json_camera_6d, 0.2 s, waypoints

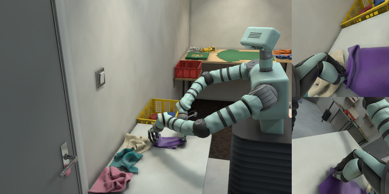R 227 252 1665, 3 94 34, -18 34 -92, 0, tips 12 25 104, 17 37 104, 6 38 105. L 48 268 1691, 6 94 34, 72 20 -67, 1, tips 14 -25 105, 18 -39 105, 3 -37 105. Base. Camera 997, -3 -93 -36
{"right": {"position": [0.227, 0.252, 1.665], "rotation": [0.984, 0.035, -0.176, -0.177, 0.337, -0.925], "gripper": 0.000, "thumb": [0.012, 0.025, 0.104], "index": [0.017, 0.037, 0.104], "middle": [0.006, 0.038, 0.105]}, "left": {"position": [0.048, 0.268, 1.691], "rotation": [0.694, -0.288, 0.660, 0.717, 0.198, -0.668], "gripper": 0.001, "thumb": [0.014, -0.025, 0.105], "index": [0.018, -0.039, 0.105], "middle": [0.003, -0.037, 0.105]}, "base": [0.000, 0.000, 0.000]}

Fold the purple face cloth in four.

{"right": {"position": [0.227, 0.248, 1.665], "rotation": [0.984, 0.033, -0.178, -0.178, 0.337, -0.925], "gripper": 0.000, "thumb": [0.015, 0.046, 0.097], "index": [0.016, 0.026, 0.098], "middle": [0.004, 0.032, 0.102]}, "left": {"position": [0.048, 0.269, 1.691], "rotation": [0.694, -0.288, 0.660, 0.717, 0.198, -0.668], "gripper": 0.000, "thumb": [0.015, -0.048, 0.097], "index": [0.015, -0.025, 0.097], "middle": [0.004, -0.031, 0.101]}, "base": [0.000, 0.000, 0.000]}
